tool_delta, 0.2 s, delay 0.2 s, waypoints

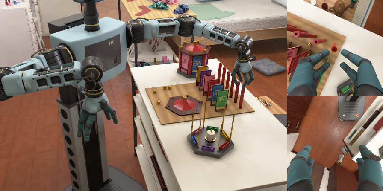R -166 665 903, 0 100 0, 68 0 74, 112, tips 19 -66 131, 19 66 131, -19 66 131, -19 -66 131. L 495 805 1462, 13 99 9, 57 0 -82, 27, tips 19 22 131, 19 -22 131, -19 -22 131, -19 22 131. Base. Camera 979, -1 51 86, 100 1 0

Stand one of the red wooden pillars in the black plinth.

R500499500500500500500 L497497536500500500499t500499500i500501500m500501500r500500500 B500500499
